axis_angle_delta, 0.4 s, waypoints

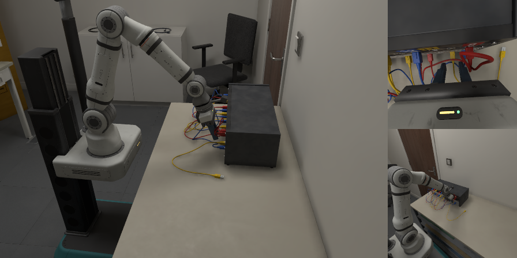R 550 5 84, 35 1 -94, 2 -100 0, 30. Base. Camera 629 -1067 745, -13 85 -51, 99 15 -1

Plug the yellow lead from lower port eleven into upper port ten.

position: -8.6 -2.9 3.0; rotation: -0.02 0.71 -0.71 6.4; gripper: 3.0
